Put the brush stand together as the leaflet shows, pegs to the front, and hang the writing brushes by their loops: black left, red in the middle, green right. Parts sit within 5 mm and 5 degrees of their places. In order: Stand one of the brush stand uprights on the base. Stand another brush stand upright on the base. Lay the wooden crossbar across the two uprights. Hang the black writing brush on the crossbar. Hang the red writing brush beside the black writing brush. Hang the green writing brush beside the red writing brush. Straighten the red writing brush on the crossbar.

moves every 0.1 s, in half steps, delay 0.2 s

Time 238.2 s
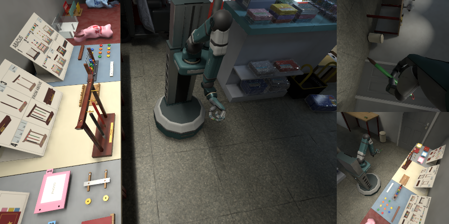C553 R573699381467554422583478450000t517535606i520554608m507545565e561586448

R405456449487518513500
R403458453487518513500
R402458457487518513500
R398458462487520513500
R397458466489520512500
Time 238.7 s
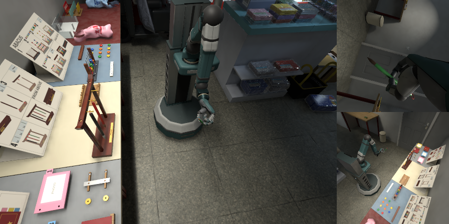C553 R549687369450541424577480439000t517535606i520554608m507545565e550583450

R396458469490520513500
R395458473492518515500
R394460479492520515500
R392460483490520513500
R392462486492520515500
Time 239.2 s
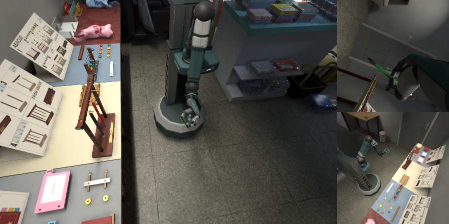C553 R523676362434527430568483429000t517535606i520554608m507545565e541581453

R391460491493520516500
R392462496494520515500
R391462500493520514500
R390462503494520515500
R391462507496520514500t502502499i500496498
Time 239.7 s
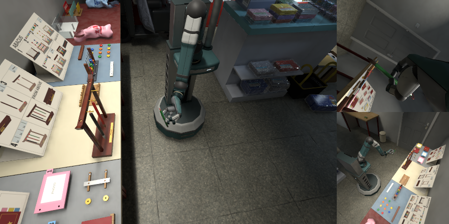C553 R495665360420514441557486419000t517535606i520554608m507545565e533581455

R392464511496520514500
R391462516496520514500
R392464520497520515500
R394464523497520515500
R394468523499520514500
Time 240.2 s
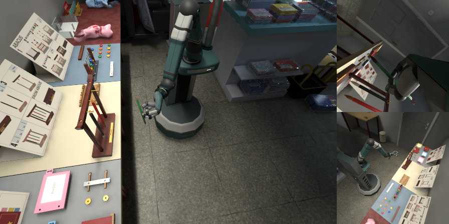C553 R468655363410501456544490411000t519534606i519553608m507545565e525581458

R397472520499518511500
R405480514499516508500
R413486508499514506500
R428494500500510503500
R443496498498508501500
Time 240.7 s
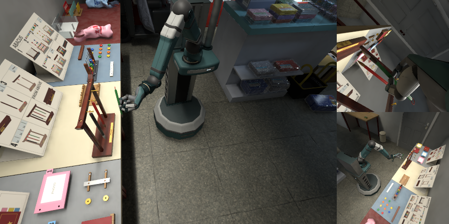C553 R443649367405492469531493405000t519534606i519553608m507545565e517584458

R467498498t499503499
hold
hold
hold
B501500500
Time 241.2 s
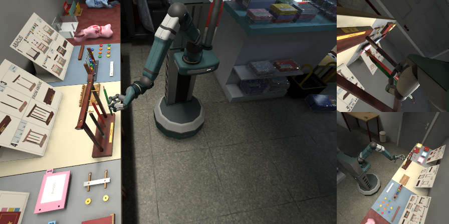C553 R435648367404492473528492404000t518534606i519554608m507545565e514586458

B509500500
B521500500
B530500501
B527500501
hold
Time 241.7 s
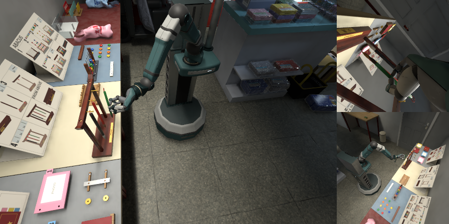C553 R437648360404492473528492404000t518534606i519553608m507545565e515586451

hold
hold
hold
hold
hold
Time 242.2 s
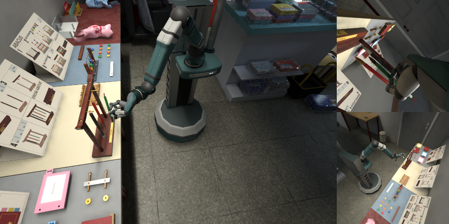C553 R438648357404492473528492404000t518534606i519553608m507545565e516586448

hold
hold
R493500516504502499500
R486502533507506499500
R482500541510506499500
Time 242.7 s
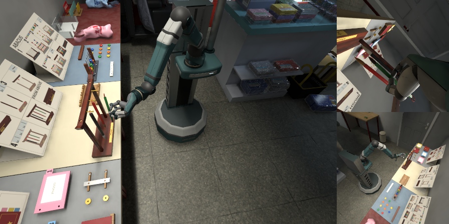C553 R438648358404492473527493404000t518534606i519553608m507545565e517585448

R479502538510506499500
R476502528510506499500
R473500517506506501500
R481500508
hold
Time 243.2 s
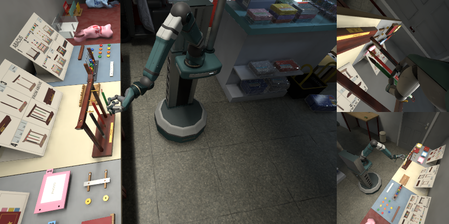C553 R432649366403494478522501402000t518534606i519553608m507545565e516583452

hold
hold
R497500500502500499500
R493500498
R489500499502502499500
R487502497
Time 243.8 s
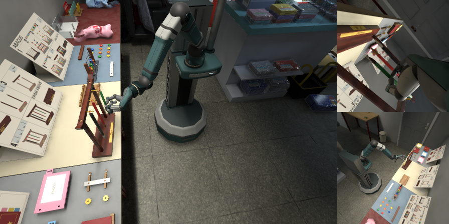C553 R431649366402495479521501402000t518534606i519553608m507545565e516583452

R487500497
R487500497
R489500499500502500500
R489502499
R489502499
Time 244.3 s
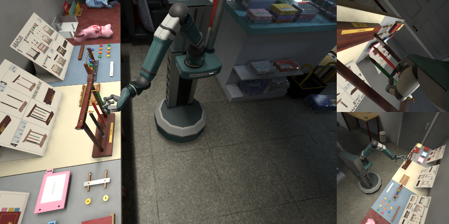C553 R428649366402495480520501402000t518534606i519553608m507545565e514584451

R492504499
R494506499
hold
hold
hold
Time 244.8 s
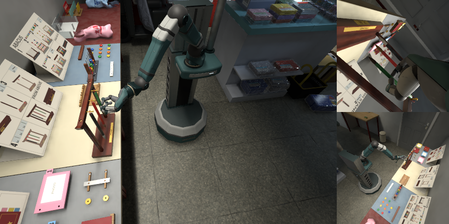C553 R426650366402495481519502402000t518534606i519553608m507545565e513585451

Rt500502499i500498499
Rt500501500i500499500
Rt500498500i500502500
Rt500496501i500504499
Rt500493499i499509499m500500501
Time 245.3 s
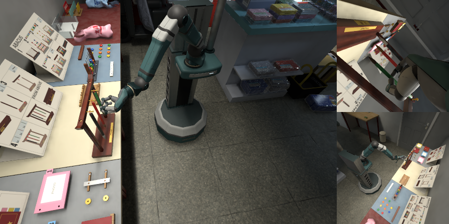C553 R426650366402495481519502402001t518534607i519554609m507545565e513585451

Rt500496500i499509500m500499505
Rt500500499i499505500m500499507
Rt500502500
Rm500500504
hold
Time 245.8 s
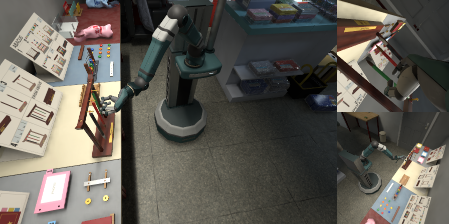C553 R426650366402495481519502402009t518530606i518563608m507543571e513585451

Rm500500502
hold
hold
R515500503
R531500506500496500500
R542498510
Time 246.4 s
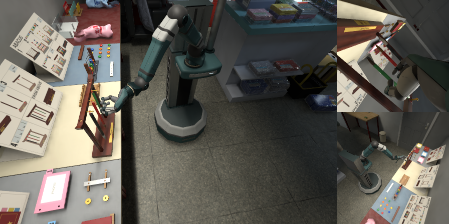C553 R426650366402495481519502402008t518530606i518563608m507543574e513585451

R545500510500496500500
R543500511500496500500
R539500509500496500500
R522500505
R508500501
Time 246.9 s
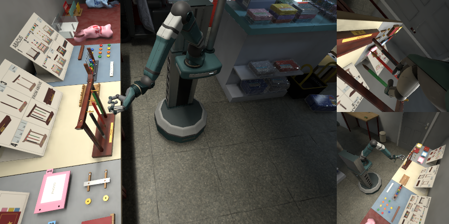C553 R436650368403495477523502403008t518530606i518563608m507543574e518581453

hold
hold
hold
Rt500497504i499504506
Rt500486514i497517515
Rt501472518i497532516
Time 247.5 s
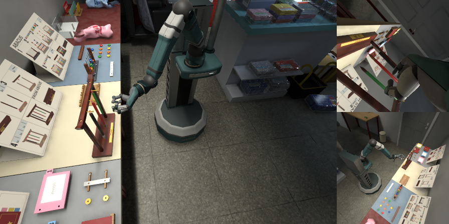C553 R438650368403495476524502403008t518530607i518564608m507543574e519581454

Rt500465511i499534507
Rt499473502i501522500
Rt497486498
Rt497494499
hold
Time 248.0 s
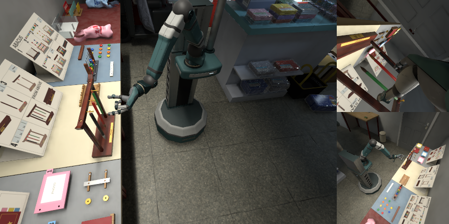C553 R438650368403495476524502403067t518492624i515604624m507543574e519581454

Rt500505501i500494501
Rt500516502i500483502
Rt500515501i500484501
Rt500512500i500487500
Rt500509500i500489500
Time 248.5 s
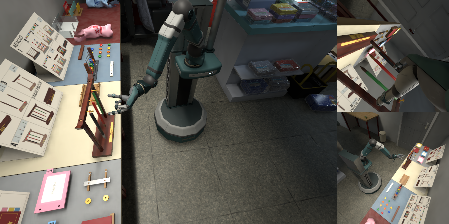C553 R438650368403495476524502403055t515499625i515593626m507543574e519581454

Rt500512500i500488500
Rt500512500i500488500
Rt500510500i500488500
Rt500509500i500488500
Rt500509500i500495500
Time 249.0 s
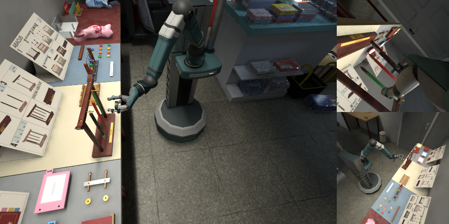C553 R438650368403495476524502403027t515516625i515574625m507543574e519581454

Rt500510500i500495500
Rt501506498i501491498m500500499
Rt500503500i500497500m499500500
Rt500508498i500494498
Rt499500501i499503501m500500501
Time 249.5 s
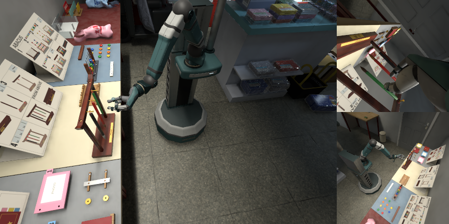C553 R438650368403495476524502403008t516529624i516561625m507543574e519581454

Rt499500501
Rt500498501
hold
hold
hold
R483492498496502495500
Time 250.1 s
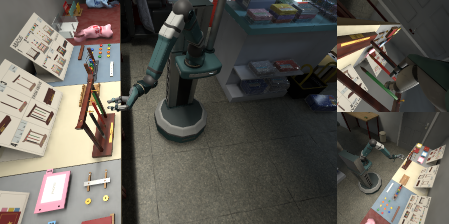C553 R438650368403495476524502403008t515530625i515563626m506543574e519581454

R466486497492504491500
R459486495491504489500
R461490494494504492500
R465494493497504497500
R471496496
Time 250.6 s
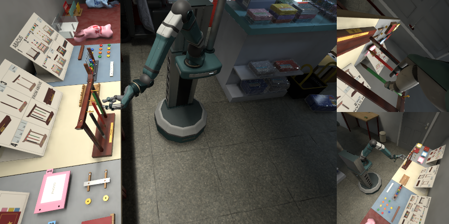C553 R431648367402500479521495402008t515530625i515563626m506543574e517582454

R483500498500502500500
hold
hold
hold
R502498499t500507500i501494500
R500498497
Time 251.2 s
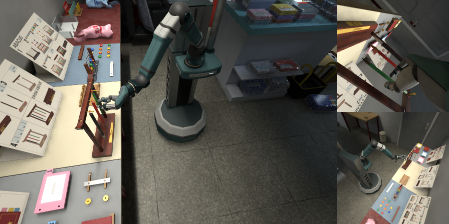C553 R427647367402500480520495402008t515530625i515563626m506543574e515583453

Rt500506500i501494500
Rt500506500i501494500
Rt500504499i500496499m500500499
R500498500t501507497i501492497m500500497
Rt501510496i502490496
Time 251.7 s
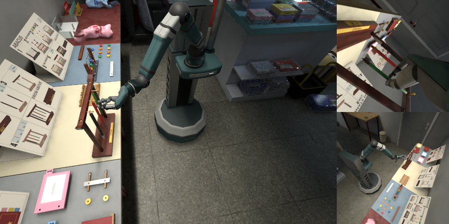C553 R427647367402500480520495402000t515537625i516557627m506543574e515583453

R500496500m500500497
Rt501511497i502490497m500500497
Rm500500497
Rm500500497
R500498500
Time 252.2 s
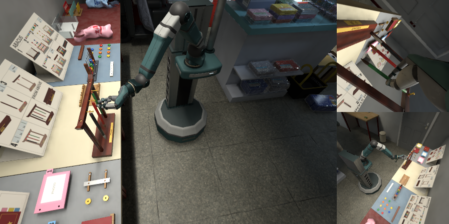C553 R427647367402500480520495402000t515538625i517557626m506544569e515583453

Rm500500497
hold
Rm500500497
hold
hold
R501500502499500498500m500501498
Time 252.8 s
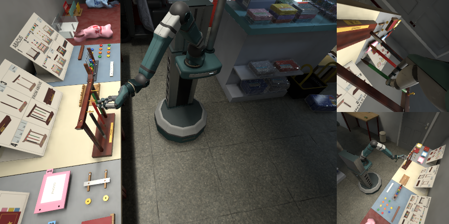C553 R427646367402500480520495402000t515538625i517557626m506544564e515583453

R501498502
R501496502497500500500
R503498503497500500500
R505500503
R508500504
R510500502
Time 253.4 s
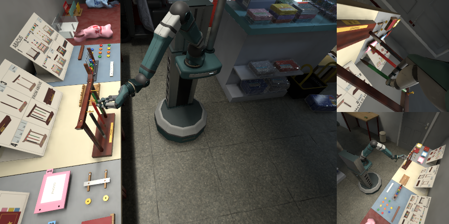C553 R427646367402501480520493402000t515538625i517557626m506545563e516582453

R508500501499498498500
hold
R503498500500500500500
hold
R500500500t502510497
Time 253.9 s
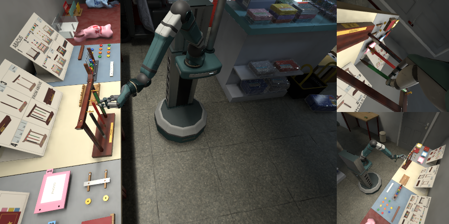C553 R429646367402501480520492402000t515538625i517557626m506545563e516582454

hold
R500500500498500501500
R501500502496500501500
hold
R501502502496500501500
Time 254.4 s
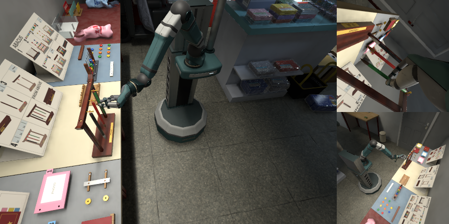C553 R429646368402500480520491402000t516538625i517557626m506545563e516582454

R501504502
R503506500497500500500
hold
R500502500
hold
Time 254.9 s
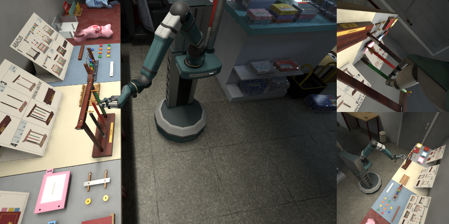C553 R430647368402499479521489403000t516538625i517557626m506545563e516583453

hold
hold
Rt501497500i499502500
Rt502498499
Rt502498499i499502500
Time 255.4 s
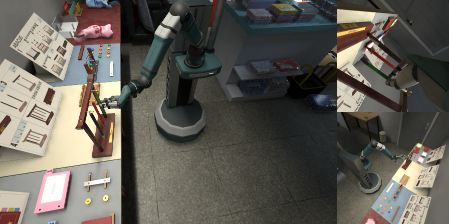C553 R430647368402499480520489403000t516537625i517557626m506545563e515583453

Rt502498499i499502500
Rt499495500i500502500
Rt498494501i501503500
hold
Ri501503500
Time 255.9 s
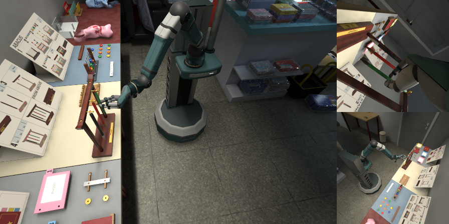C553 R430647368402499480520489403006t517531624i516561626m507545563e515583453

Rt499499500
Ri501502500
Ri501502500
Ri502502500
R503500500i502502500
R514500501500498500500
R529500504i502500500
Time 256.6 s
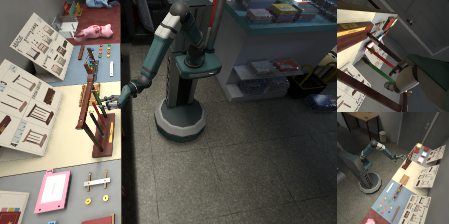C553 R430647368402499480520489403011t515529625i519565626m507545562e516583453

R542498510500496500500
R553498513500494500500
R564496514500492500500
R570494515500492500500
R574492517500492500500
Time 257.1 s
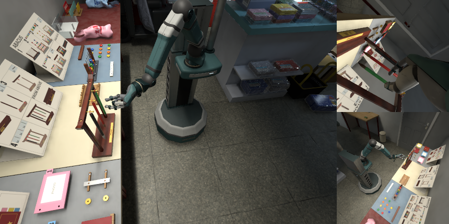C553 R440647370403500476524489404011t515529625i521566626m507545562e521579456

R574490517500490500500
R562490516500492500500
R546492511500494500500
R524496506
hold
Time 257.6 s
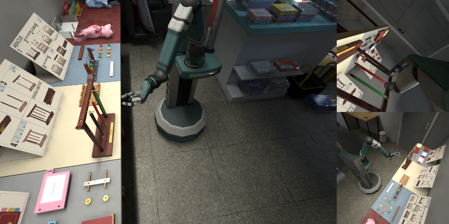C553 R457645373405500469531489406011t515529625i521566626m507545562e529573462

hold
hold
R497490503505500493500
R492478506508502485500
R486462509512504477500
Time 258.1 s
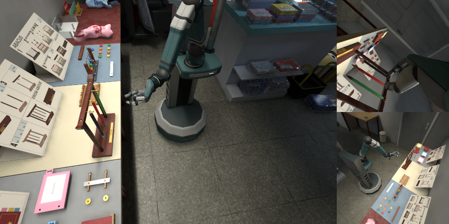C553 R459644374405501468532490406011t515529625i521566626m507545562e530572463

R482454510517506470500
R478450508518506469500
R475450508518508469500
R472452500517508467500
R466454494517510467500
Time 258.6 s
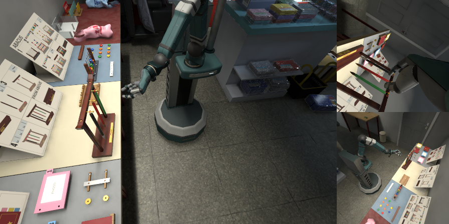C553 R454634376407528474525496403011t515529625i521566626m507545562e538567476

R461454488518510469500
R458456483517510470500
R452456477515510472500
R447458474515512472500
R442460468515512472500
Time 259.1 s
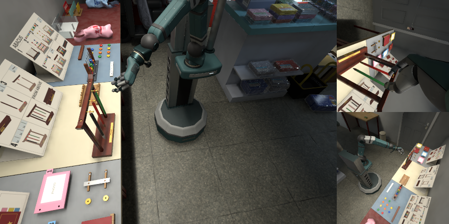C553 R444623373417554488517504402011t515529625i521565626m507545562e535568474

R438462463515512474500
R437462462515512474500
R437464464514512476500
R444482474510510481500
R455502480507508489500
